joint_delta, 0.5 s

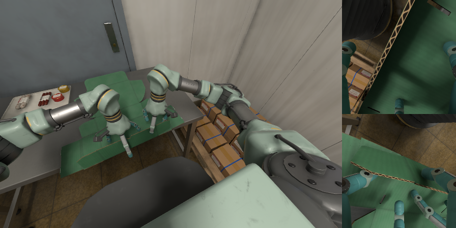R joints 66 34 -61 110 -142 123 117, 455 -112 55, -3 21 -98, 0 98 21, 76, tips 0 -45 147, 40 26 147, -38 23 147. L joints 80 19 -88 99 -129 111 106, 446 33 20, -11 -1 -99, 47 88 -6, 142, tips 0 83 146, 71 -41 147, -69 -39 147. Torso joints 294. Base. Camera 96 -32 528, 60 -28 -75, -42 -91 0

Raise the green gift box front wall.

R441667581514567410385496t500500500i490503499m500500500 L494493493484511502483491t500493503i500500500m510491501 B500500500
